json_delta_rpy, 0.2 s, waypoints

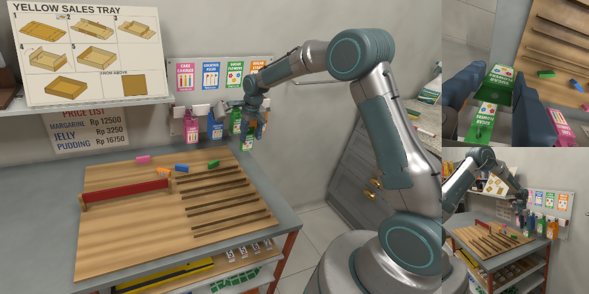R 669 2 956, 10 -1 -99, 16 99 1, 54. Base. Camera -17 554 1507, 69 -44 -57, -49 -87 7

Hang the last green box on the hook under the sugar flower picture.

{"arm": {"position": {"x": 45.3, "y": -19.8, "z": 5.9}, "rotation": {"roll": -0.2, "pitch": -0.5, "yaw": -0.1}, "grip": 0.59}}
